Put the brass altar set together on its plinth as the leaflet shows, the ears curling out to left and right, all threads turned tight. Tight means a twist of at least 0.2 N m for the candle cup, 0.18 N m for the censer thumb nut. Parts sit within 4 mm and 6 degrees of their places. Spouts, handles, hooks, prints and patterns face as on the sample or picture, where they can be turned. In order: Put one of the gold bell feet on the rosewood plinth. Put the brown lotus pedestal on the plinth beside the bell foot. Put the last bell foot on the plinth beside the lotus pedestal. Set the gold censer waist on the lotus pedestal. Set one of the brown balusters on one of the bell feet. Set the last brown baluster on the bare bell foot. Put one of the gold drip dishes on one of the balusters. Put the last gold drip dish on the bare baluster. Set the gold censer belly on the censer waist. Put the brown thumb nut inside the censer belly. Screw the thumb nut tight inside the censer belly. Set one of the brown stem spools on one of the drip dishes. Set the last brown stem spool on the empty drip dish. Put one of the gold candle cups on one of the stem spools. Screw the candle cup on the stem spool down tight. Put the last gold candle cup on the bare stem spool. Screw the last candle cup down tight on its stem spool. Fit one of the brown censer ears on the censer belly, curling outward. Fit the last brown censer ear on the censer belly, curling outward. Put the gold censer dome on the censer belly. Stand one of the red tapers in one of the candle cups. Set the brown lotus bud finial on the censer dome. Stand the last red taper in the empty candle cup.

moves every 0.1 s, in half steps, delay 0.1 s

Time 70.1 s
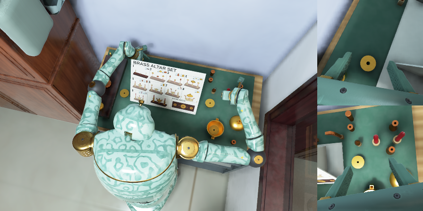C569 R591809380505590542599501487076e603784290 L475839449553585498495501400075e409794388

R600534495513528495500e491516465
R589532497511526494500e494512477
R567524497509520495500
R544516497506514498500
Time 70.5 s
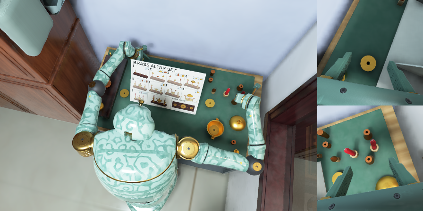C569 R614817379518586548594501465076e601787282 L475839449553585498495501400075e409794387

R523508498
R508502499501502497500
hold
hold
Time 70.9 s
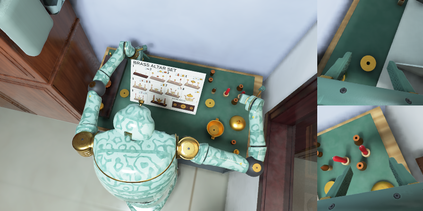C569 R619818379521584549592500461076e600788281 L475839449553585498495501400075e409794387

L499510498501500502483
L499522498
L499532498
L499538498
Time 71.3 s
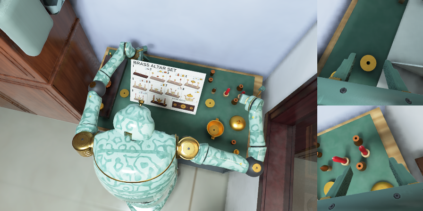C569 R619818379521584549592500461076e600788281 L475842449553585498495501400058e410796387

L499534498
L500526500
L500520500
L499516498
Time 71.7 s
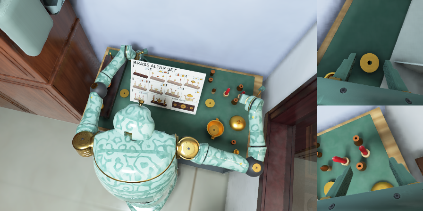C569 R619818379521584549592500461076e600788281 L475849449553585498495501400058e411799386

L499508498
hold
hold
L500498500500500500460
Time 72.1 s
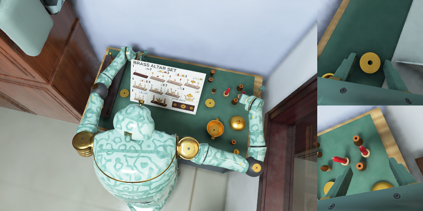C569 R619818379521584549592500461076e600788281 L475851449553585498495501400058e411799386

L500498500500500500460
L500498500500500500461
hold
hold
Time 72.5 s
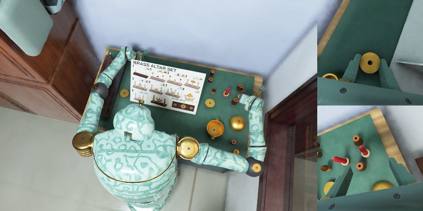C569 R619818379521584549592500461076e600788281 L475851449553585498495501400038e412799386

hold
L497484499
L497468499
L487452499500496500500
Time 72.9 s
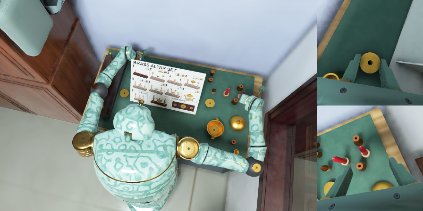C569 R619818379521584549592500461076e600788281 L475849449553585498495501400038e411799386

L474440499499492498500e450490503
L448436498499482498500
L427438497499474498500
L416442491499468498500
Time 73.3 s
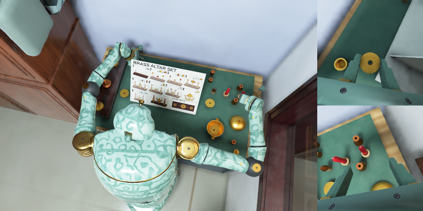C569 R619818379521584549592500461076e600788281 L467837449553585504506501400038e400796387

L413450485499466498500
L418458479500466500500
L422462473498466501500
L426468466498464501500
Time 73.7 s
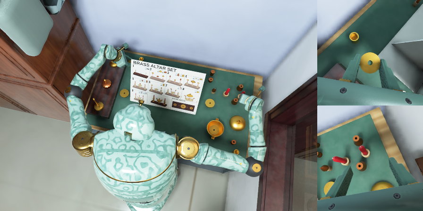C569 R619818379521584549592500461076e600788281 L447825445550584519534501406038e373795380

L430472460498464501500
L433476457498466501500
L437480455500466500500
L438486454500464500500
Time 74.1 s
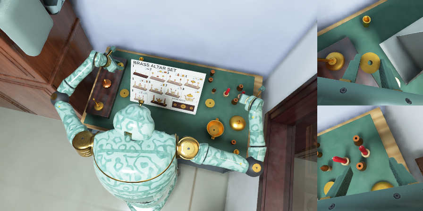C569 R619818379521584549592500461076e600788281 L434821437544585530555501416038e361794373

L438490454498464501500
L438494454497464499500
L439496456497466499500
L442502459498468501500
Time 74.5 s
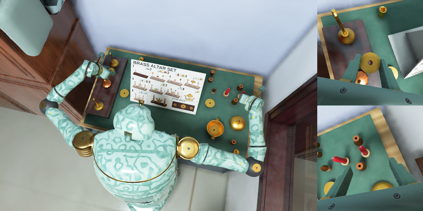C569 R619818379521584549592500461076e600788281 L419819426534584541577500436038e346793360

L451506465500472500500
L463508475500480500500
L475504484498486501500
L488502492
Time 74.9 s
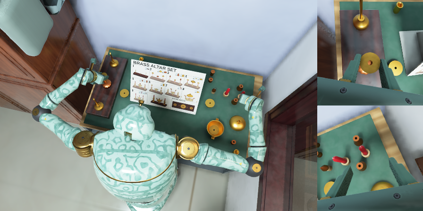C569 R619818379521584549592500461076e600788281 L411820421527584546586500449038e340793353

hold
L499500498
hold
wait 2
L500508500
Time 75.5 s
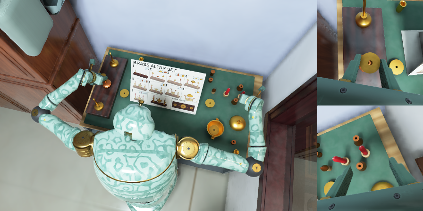C569 R619818379521584549592500461076e600788281 L410820420526585546587500450038e340792352

L499516498
L499518498
L500518500
L500528500
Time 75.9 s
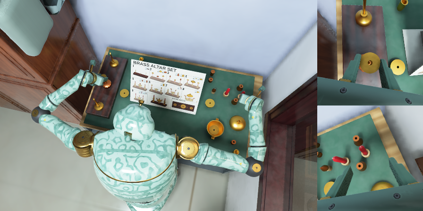C569 R619818379521584549592500461076e600788281 L410824420526585546587500450038e339794351

L499538498
L499542498
L500538500
L500528500
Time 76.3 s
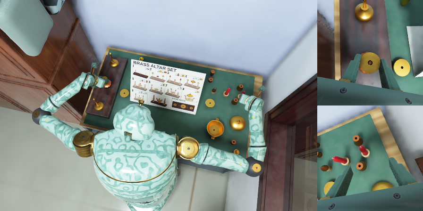C569 R619818379521584549592500461076e600788281 L410832420526585546587500450038e339797350

L499518498
hold
hold
hold
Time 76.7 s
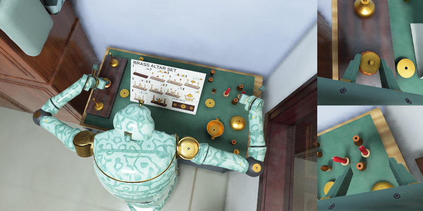C569 R619818379521584549592500461076e600788281 L410836420526585546587500450038e339798350

hold
hold
L500500500
L500502500
hold
hold
L500498500
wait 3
L499500498500500500520
hold
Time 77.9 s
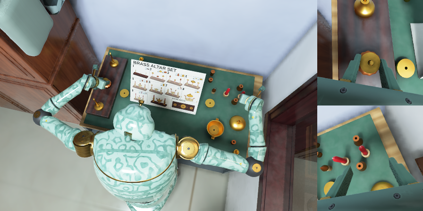C569 R619818379521584549592500461076e600788281 L410836420526585546587500450038e339798350

hold
L500498500
hold
hold
L499484498
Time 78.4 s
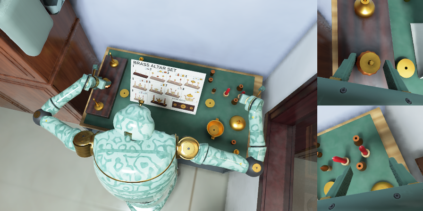C569 R619818379521584549592500461076e600788281 L410836420526585546587500450058e339798350

L499466496
L500442487499504503500
L497422474497510503500
L495412457493516505500
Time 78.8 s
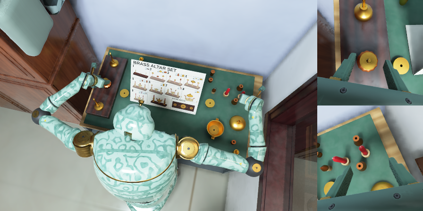C569 R619818379521584549592500461076e600788281 L409824417527586544585501448058e339793350

L493410445490522508500
L491408440488524509500
L488410438488524509500
L485410437490524508500
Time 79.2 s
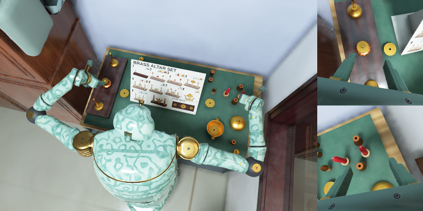C569 R619818379521584549592500461076e600788281 L407804405528590533575501434058e337784349

L485412435490526508500
L485412435492526507500
L482412434492526507500
L479414431494524507500
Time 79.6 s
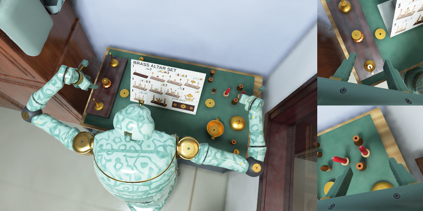C569 R619818379521584549592500461076e600788281 L404788393528593524564501423058e337777348

L476418430494524507500
L471422427496526506500
L467424427498526505500
L464434430499524503500
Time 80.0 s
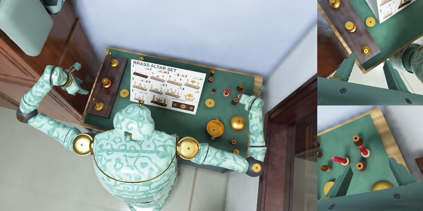C569 R619818379521584549592500461076e600788281 L399771378527595517548501412058e336768345

L465446438498520501500
L472462453498514501500e490478461
L482474468497510499500
L490488484
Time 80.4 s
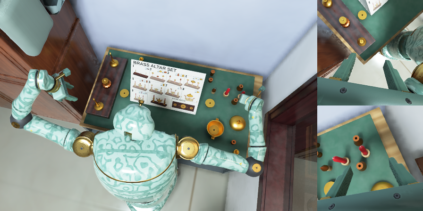C569 R619818379521584549592500461076e600788281 L392760366529595513537501407058e334762337

L497496497500502500500
hold
hold
L499500498 B500501501
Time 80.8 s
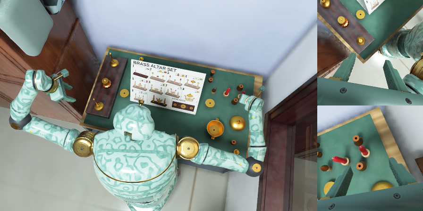C569 R619818379521584549592500461076e600788281 L391759365529595512535501406058e334762335

B502510508
B504524520
B506535530
B506537532
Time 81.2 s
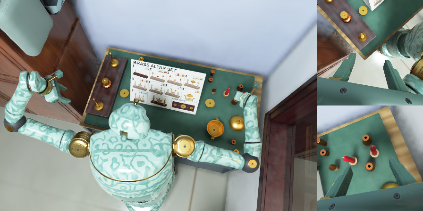C569 R604818389518584550594500466076e591788290 L378759363528595513540501408058e322762330

B505530525
B503515512
hold
hold
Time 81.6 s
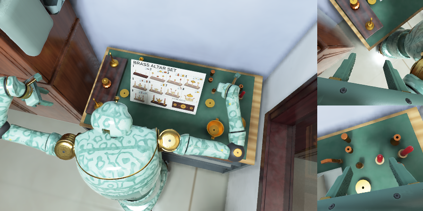C569 R590818398516584551595500470076e582788298 L365760360528595515544501410058e311762325

hold
hold
hold
hold
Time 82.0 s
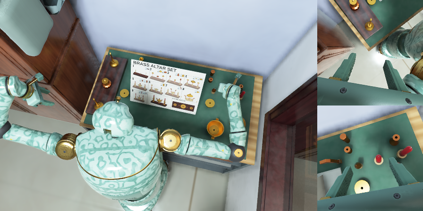C569 R591818397516584551595500470076e583788298 L366759360528595515544501410058e312762325

R509508494
R516516490500502500500
R528528482
R537538476500502500500
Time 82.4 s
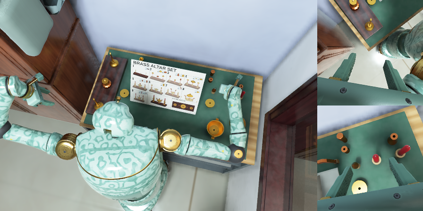C569 R594822395516584551595500469076e582788296 L366759361528595515544501410058e312762325

R546548470500502500500
R552552468500504500500
R549550473500504500500e493516481
R543542483500504500500e496516491
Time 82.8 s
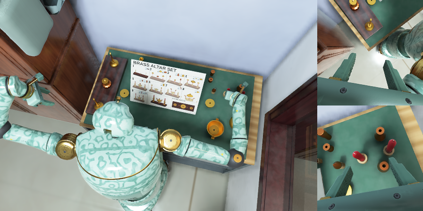C569 R604832390517585550594500467076e581790291 L366759360528595515544501410058e312762325

R531530492500504500500
R522520496500504500500
hold
hold
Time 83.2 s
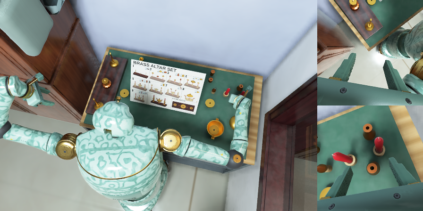C569 R610838388518585550594501465076e580792291 L366759361528595515544501410058e312762325

R500498500
hold
R500502500500500500480
R500516500
R500530500
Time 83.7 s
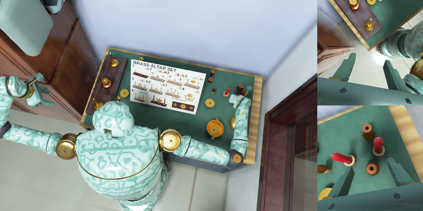C569 R610839388518585550594500465056e580792291 L366759360528595515544501410058e312762325

R500540500
R500544500
R500544500e497512503
R500540500e499512504
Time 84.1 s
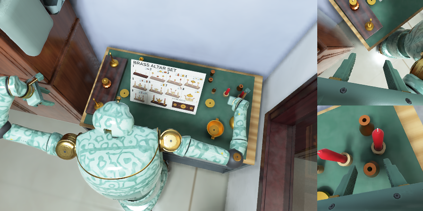C569 R610849389519585550594500465056e580794292 L366759361528595515544501410058e312762325

R499530498e498510501
R499520498
R499510498
hold
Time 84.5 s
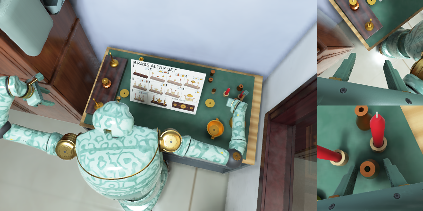C569 R610854388519585550594500465056e580795292 L366759360528595515544501410058e312762325

hold
R500498500502500499460
R500498500502500499460
R500500500500500500460
R500500500500500500490
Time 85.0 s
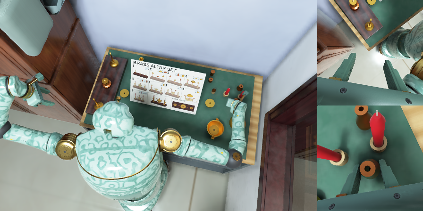C569 R610854389519584551594500465036e580795292 L366759361528595515544501410058e312762325

R500500500500500500490
R499500498500500500490
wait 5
R500484500
R500466500
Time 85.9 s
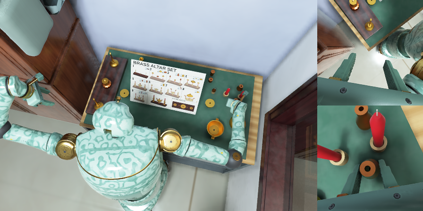C569 R610854388519584550593501464036e580795292 L366759361528595515544501410058e312762325

R494444500499498498500
R487424497
R472410497500496500500e497490490
R458404496498492501500e498492492
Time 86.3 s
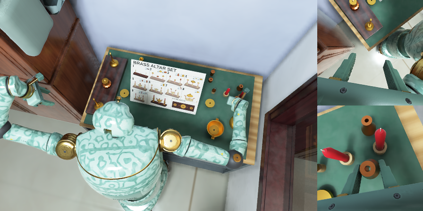C569 R608840388519584550594500466036e580792289 L366759361528595515544501410058e312762325

R443404496498488501500
R433410495498488501500
R422418495498486501500
R418422496499484502500e503488505
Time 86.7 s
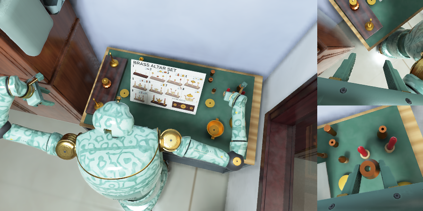C569 R595821387515585551596499473036e580788288 L366759360528595515544501410058e312762325

R415426497499484502500e506494515
R411428500500486500500
R408432505500486500500
R405438508498484501500
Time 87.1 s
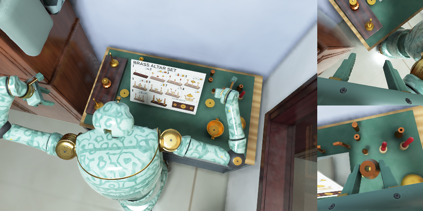C569 R577805387509585551599499484036e581786293 L366759360528595515544501410058e312761325

R402444511498484501500
R400448513499486502500e512482571
R397452518501488502500e509482584
R396456521501488502500e504478594
